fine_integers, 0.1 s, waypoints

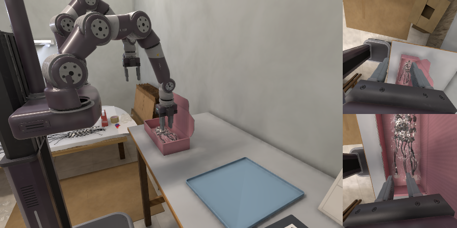R 441 -18 113, 0 14 -99, 100 9 1, 34. L 366 313 313, -1 0 -100, 100 0 -1, 58. Base. Camera 123 -860 503, 36 87 -34, 92 -39 -3
44113,-1798,11264,-20497,-22462,-1593,3405,36603,31324,31282,-22199,-22188,113,5834,0,0,0

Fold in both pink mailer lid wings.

43916,-3827,13890,-15196,-26687,-1033,3405,43638,30265,27189,-22092,-22266,39,5834,-9,58,3
